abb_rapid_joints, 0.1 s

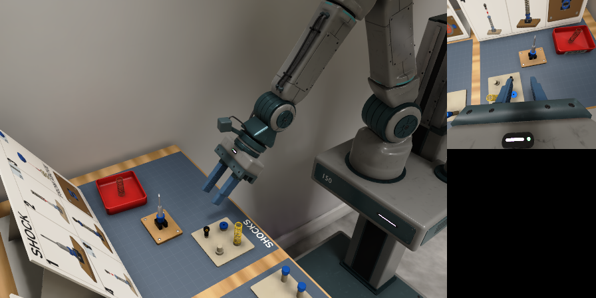R joints 18 16 9 131 -3 -6 0, 559 -84 945, 64 -8 -77, -13 -99 -1, 38. Torso joints 480. Base. Camera 942 448 1517, -50 -65 -57, -81 59 4
MoveAbsJ [18.3,15.6,8.6,130.9,-2.7,-6.3,-0.3], vmax, fine, tool0;
g_MoveTo 37.5;
Set_torso [479.5];
Set_base [0.0,0.0,0.0];

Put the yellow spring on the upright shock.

MoveAbsJ [13.8,12.2,9.2,135.5,-1.6,-6.7,-0.5], vmax, fine, tool0;
Set_base [0.1,0.0,0.0];
